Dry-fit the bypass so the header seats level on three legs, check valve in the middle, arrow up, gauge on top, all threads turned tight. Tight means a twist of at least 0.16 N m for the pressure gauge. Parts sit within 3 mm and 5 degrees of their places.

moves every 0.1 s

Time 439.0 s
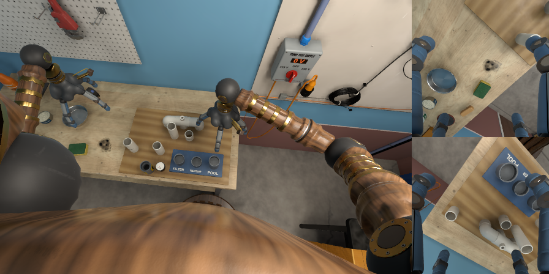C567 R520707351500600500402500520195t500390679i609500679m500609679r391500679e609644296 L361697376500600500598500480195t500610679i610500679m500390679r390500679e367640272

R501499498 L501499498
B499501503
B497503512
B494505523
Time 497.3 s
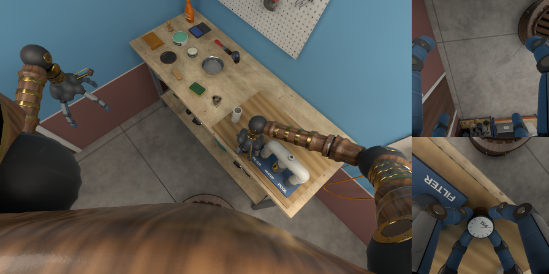C567 R557759344500600500441500581046t500468680i533500679m500533680r467500680e628638286 L361697376500600500598500480195t500610679i610500679m500390679r390500679e366640272

Rt500504498i495500497m500494497r506500497
Rt500508496i489500495m500488494r512500494
Rt500511495i485500493m500484492r516500492
R500493499m500485494
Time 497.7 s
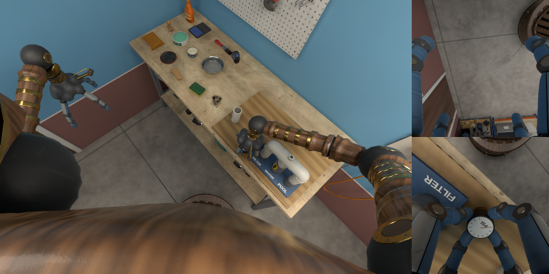C567 R557759344500600500441500581043t500469678i532500678m500532678r469500678e627638286 L361697376500600500598500480195t500610679i610500679m500390679r390500679e366640272

R500484499r514500494
R501471499501499500500t500510496m499486494e512486505
R501459498500498500500r514499494
R501450498500498500500
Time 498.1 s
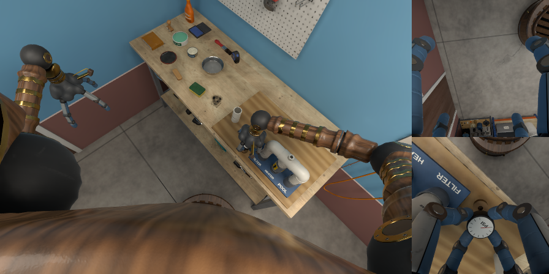C567 R557745344500600500440500580043t500469678i532500678m500532679r469500678e633632287 L361697376500600500598500480195t500610679i610500679m500390679r390500679e366640272

R501446499500498500500
R501445499499497500500e516476508
R501445498e515475509
R504446496499498500500e516474506
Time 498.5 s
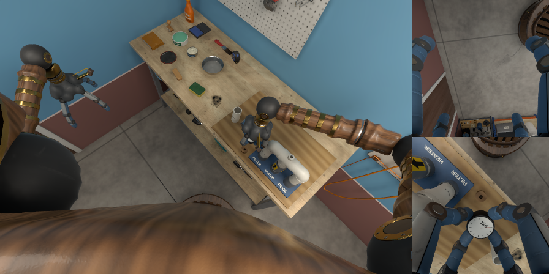C567 R557720344500600501437500578043t500469678i532500678m500532679r469500678e641622289 L361697376500600500598500480195t500610679i610500679m500390679r390500679e366640272

R509448492500498500500e518474500
R521456484500497500500e524474489
R532466477e530474477
R540477471499498500500
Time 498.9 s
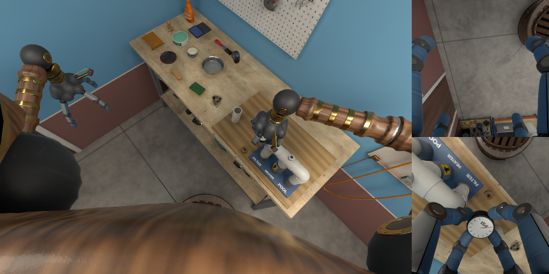C568 R568703337500600501435499576043t500469678i532500678m500532679r469500678e652610283 L361697376500600500598500480195t500610679i610500679m500390679r390500679e366640272

R544484468499498500500
R545488467499498500500
R543489468499498500500
R540490470499497500500
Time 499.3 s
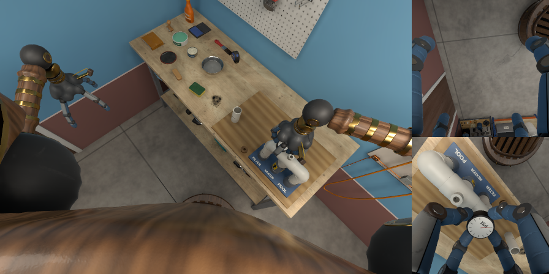C567 R584698325500600501433500574043t500469678i532500678m500532679r469500678e664600264 L360697376500600500598500480195t500610679i610500679m500390679r390500679e366640273

R536491473
R527494480e511480475
R516496488
R507498494499499500500
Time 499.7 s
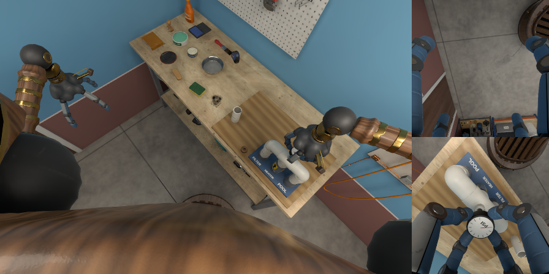C567 R596695316500600500431500572043t500469678i532500678m500532679r469500678e670591251 L360696376500600500598500480195t500610679i610500679m500390679r390500679e366640273

hold
hold
R500499499
hold
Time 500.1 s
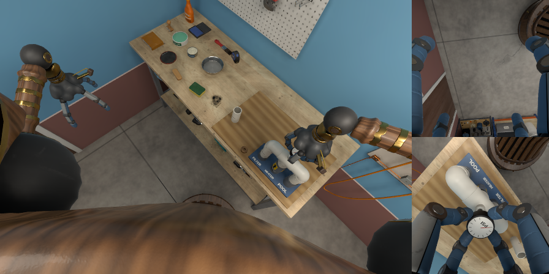C567 R596695316500600500431500572043t500469678i532500678m500532679r469500678e670591250 L361697376500600500598500480195t500610679i610500679m500390679r390500679e366640273

R501504498
R501509498
R500511499
R500511500
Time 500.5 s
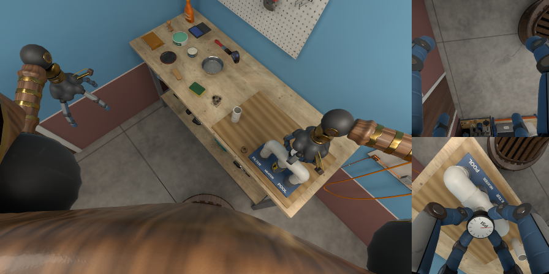C567 R596699316500600500431500572043t500469678i532500678m500532679r469500678e670593251 L361696376500600500598500480195t500610679i610500679m500390679r390500679e366640273

R501510499
R501508498501503500500
R500504499501521500500
R500501499500539500500
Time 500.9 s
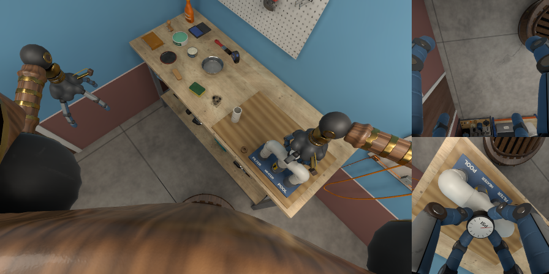C567 R597702316500600500447500585043t500469678i532500678m500532678r469500678e668598248 L361697376500600500598500480195t500610679i610500679m500390679r390500679e366640273

R501501498500547500500
R501501498500549500500
R501501499500549499500i486501494m498486494r513498495
R501501499500549499500
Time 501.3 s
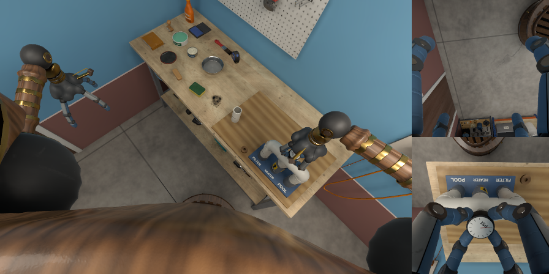C567 R597702316500600500509500600043t500469678i532500678m500532678r469500678e662614237 L361696376500600500598500480195t500610679i610500679m500390679r390500679e366640273

R501501499501549500500e477537477
R501501498501549500500
R501501498500549500500
R501501498500549500500
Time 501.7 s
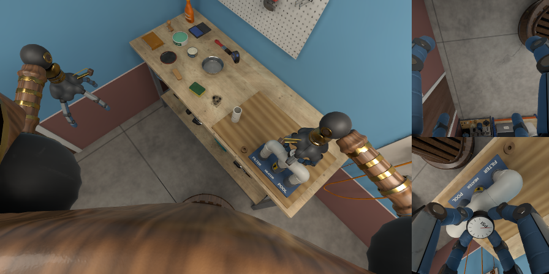C567 R597702316499600500579500561043t500469678i532500678m500532678r468500679e650631226 L361697376500600500598500480195t500610679i610500679m500390679r390500679e366640273

R501501498500549499500
R501501498500549499500t500507497i489500496m499489496r510499496
R501501498500549500500t500503499i496500499m500496499r504500499
R501501498500546500500t500499500i501500500m500501500r499500500
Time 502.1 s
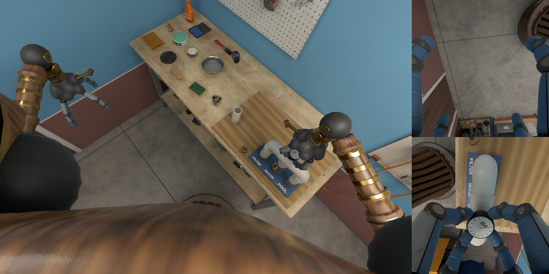C567 R597702316499600500600501492044t500468679i532500679m500532679r468500679e634647219 L361697376500600500598500480195t500610679i610500679m500390679r390500679e366640273

R501501498500529499500t500499500r499500500
hold
hold
hold
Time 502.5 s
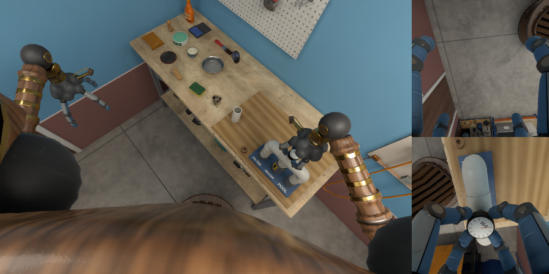C567 R597702316500600500597500475047t500467679i534500679m500534679r467500679e627652218 L361697377500600500598500480195t500610679i610500679m500390679r390500679e366640273

hold
hold
R501500498500499500500t500495499i505501499m499505499r494500499e509494503
R501500498500495500500t500492500i507501500m499508500r492500500e519487505
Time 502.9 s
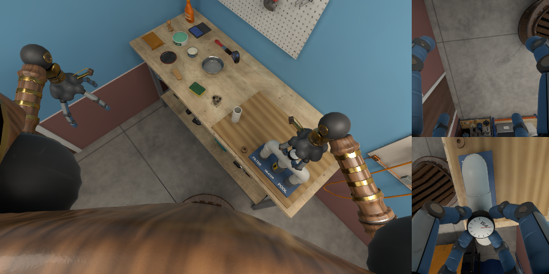C567 R597702316501600500597500476049t500466679i535500678m500534678r466500679e629651218 L361697376500600500598500480195t500610679i610500679m500390679r390500679e366640273

R501499499500486500500i507501500m500507500r494500500e528479508
R501499499500477501500t500498501i503500501m501503501
R501500499500473501500
R501500498500468500500t500501500m500499500
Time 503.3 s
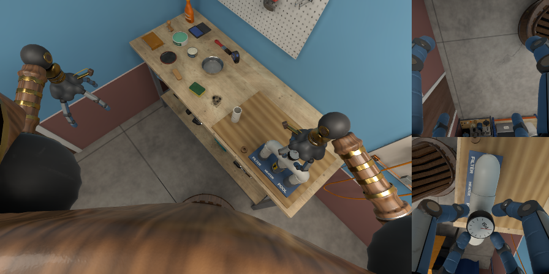C567 R597703316501600500599499513060t500460679i540501679m500540679r460500679e640642222 L361697377500600500598500480195t500610679i610500679m500390679r390500679e366640273

R501499498500460500500
R501499499500455501500e534464518
R501499499500454501500
R501499499500456501500
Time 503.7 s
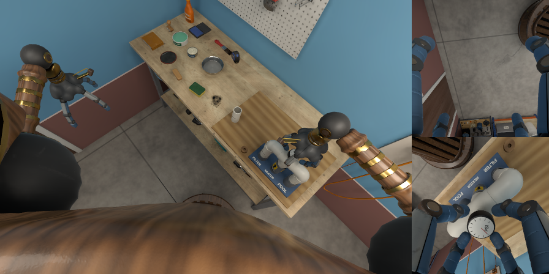C567 R597702316501600500569500572060t500461679i540500679m500540679r460500679e654627229 L361697376500600500598500480195t500610679i610500679m500390679r390500679e366640273

R501499499500459501500e518474516
R501500499500459500500
R500500498500457500500
R500499498500455501500
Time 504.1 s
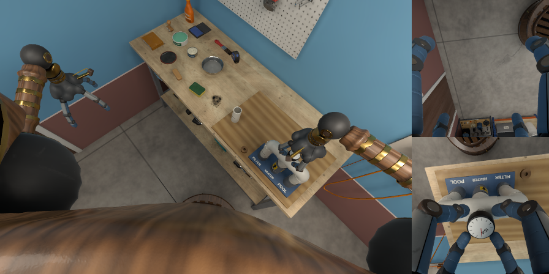C567 R597702316501600500511500599060t500461679i540500679m500540679r460500679e662614237 L361697376500600500598500480195t500610679i610500679m500390679r390500679e366640273

R501499499500454501500
R501499499500454500500
R501499499500454500500
R500499499500454501500
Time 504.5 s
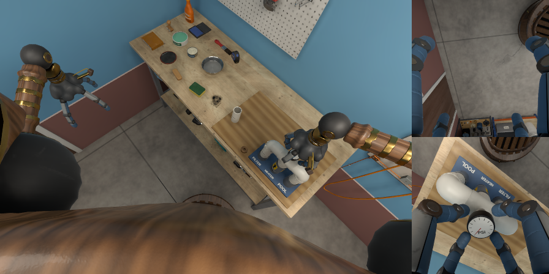C567 R597702316501600500443500582060t500461679i540500679m500540679r460500679e668598248 L361697376500600500598500480195t500610679i610500679m500390679r390500679e366640273

R500499499500454500500
R501499499500454500500
R501499498499454500500
R501499499499454500500
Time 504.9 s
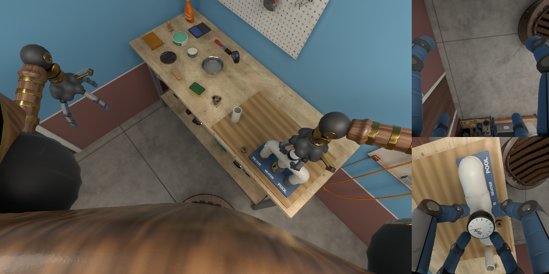C567 R597702316501600500406501534060t500461679i540500679m500540679r460500679e670583260 L360697376500600500598500480195t500610679i610500679m500390679r390500679e366640273

R500499499500454500500e497465533
R500500499500455501500
R500499499500455501500
R501499498500454500500
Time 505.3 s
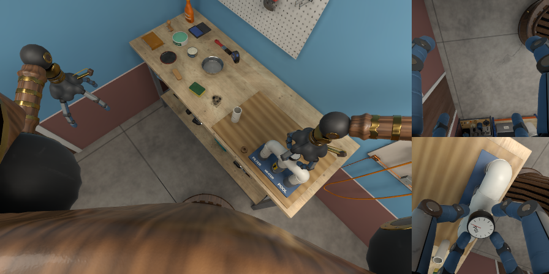C567 R597702316500600500410500456060t500461679i540500679m500540679r460500679e668568274 L361697376500600500598500480195t500610679i610500679m500390679r390500679e366640273

R501499498500454500500
R501499499500454500500
R500499499500454500500
R500499499500454500500t500505500i495500500m500496500r504500500
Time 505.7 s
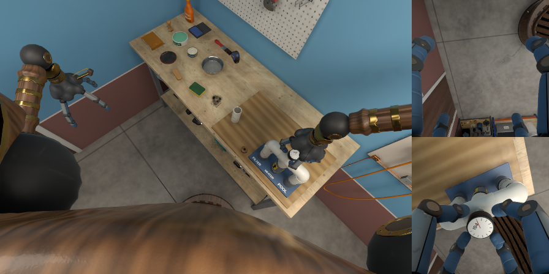C567 R597702316500600500460500408059t500461679i540500679m500540679r460500679e662555288 L360696376500600500598500480195t500610679i610500679m500390679r390500679e366640273

R501499499500454500500m500495500e483479526
R501499499500462500500t500505500i494499500m500495500r505500500e491490513
R501500498500480500500t500505500i494499500m500495500r505500500e497497505
Rt500505500i494500500m500495500r505500500
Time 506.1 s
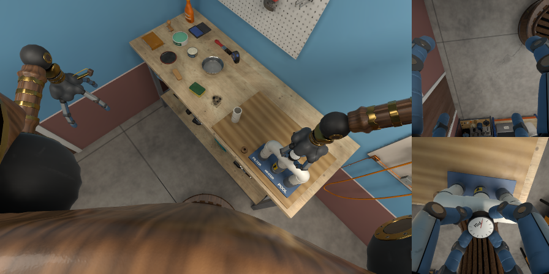C567 R597702316500600500504500400047t500468679i533500679m500534679r466500679e658550294 L361697376500600500598500480195t500610679i610500679m500390679r390500679e366640272

R501500498500500500500t500505500i494500500m501500500r505500500
R501500498500508500500t500502499i497500499m500497499r502500499
R501500498500527500500t500505497i492500496m500492496r508500496
R501500498500543500500t500509495i487500493m500485494r513500494
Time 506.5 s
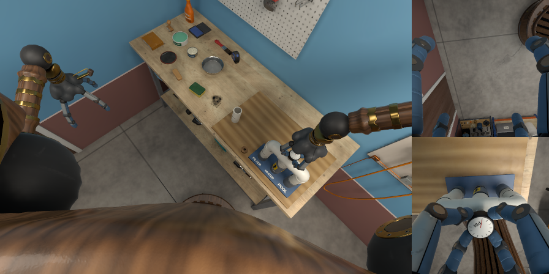C568 R597702316500600500477500403044t500469679i531499679m500533679r467500678e661553290 L361697376500600500598500480195t500610679i610500679m500390679r390500679e366640272

R501500498500548500500t500510495i485501492m500484493r515500493
R501500498500549500500i485501493
R500500499501549500500
R500499499501548500500
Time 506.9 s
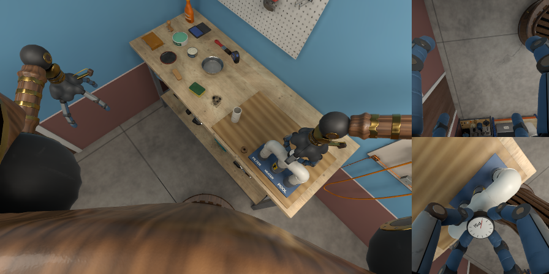C567 R597702316500600500417500444043t500470678i531500679m500533678r468500678e667567276 L360697376500600500598500480195t500610679i610500679m500390679r390500679e366640273

R500499499500548500500r513499494
R500499499500548500500
R500499499501548500500
R500499499501548500500
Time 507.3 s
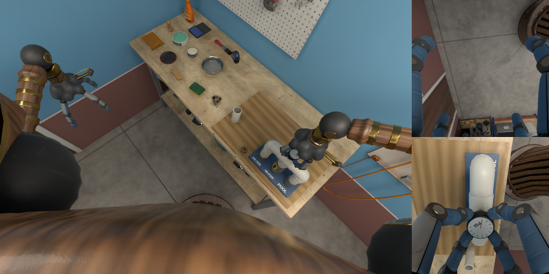C567 R597702316500600500401500515043t500470678i531500679m500533678r468500678e670582260 L360697376500600500598500480195t500610679i610500679m500390679r390500679e366640273

R500500499500548500500
R500500499500549500500
R500499499500549499500
R500500499500548499500
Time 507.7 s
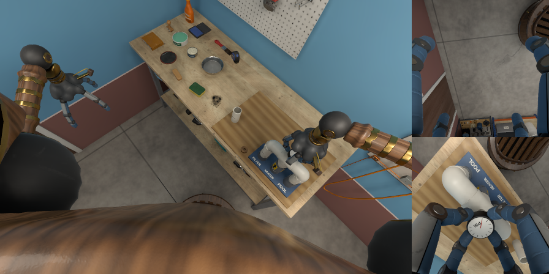C567 R597702316500600499438500578043t500470678i531500679m500532678r468500678e668599247 L360697376500600500598500480195t500610679i610500679m500390679r390500679e366640273

R500500499501548500500
R501500499501548500500
R500500499500548500500e482536479
R500500499500548499500
